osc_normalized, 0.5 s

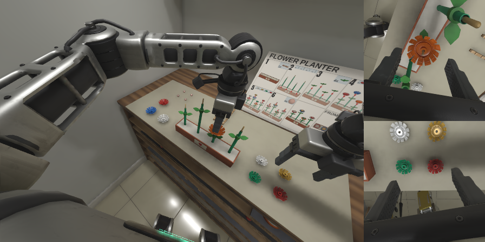R 321 -250 141, 0 0 -100, -23 -97 0, 79. L 412 -29 170, 0 0 -100, 98 -18 0, 66. Base. Camera 117 20 468, 65 17 -74, 26 -97 0

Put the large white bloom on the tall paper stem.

[0.000, 0.000, 0.000, 0.000, 0.000, 0.000, -0.43, 0.163, 0.435, 0.171, 0.000, 0.000, 0.000, -0.23, 0.000, 0.000, 0.000]
